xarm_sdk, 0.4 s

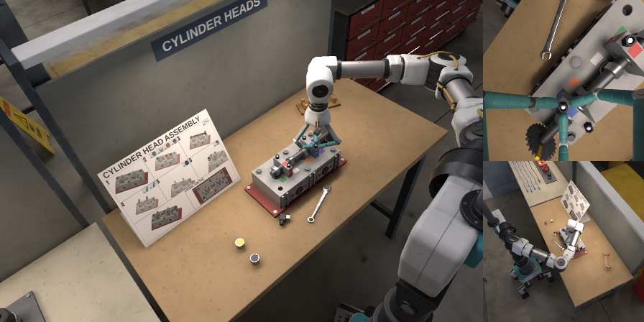R 496 -285 957, 0 0 -100, 100 6 0, 19, tips 0 -16 167, 14 8 167, -14 8 168. Base. Camera 7 499 1952, 50 -44 -75, -74 -67 -10
arm.set_servo_cartesian([496.5, -284.6, 957.0, 179.9, 0.1, 93.3])
arm.set_gripper_position(92)
arm.move_thumb(0.0, -15.6, 167.3)
arm.move_index(13.9, 8.3, 167.3)
arm.move_middle(-13.6, 7.6, 167.6)
base.move(0.0, 0.0, 0.0)

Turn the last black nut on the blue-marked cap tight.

arm.set_servo_cartesian([496.3, -285.3, 956.4, 180.0, 0.0, 86.0])
arm.set_gripper_position(35)
arm.move_thumb(0.0, -10.2, 167.3)
arm.move_index(7.2, 4.3, 167.3)
arm.move_middle(-10.5, 6.3, 167.7)
base.move(0.1, -0.1, 0.0)
